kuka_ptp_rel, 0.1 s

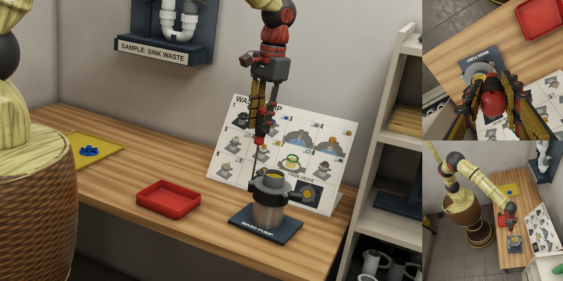R joints 47 21 28 77 0 55 -15, 471 -463 298, -1 1 -100, 52 85 0, 30. Torso joints 309. Base. Camera -635 -738 666, 88 32 -36, 38 -92 11

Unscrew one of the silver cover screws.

PTP_REL {A1 0.09, A2 0.15, A3 -0.08, A4 -0.13, A5 0.17, A6 0.12, A7 12.11}
GRIP(21.0)
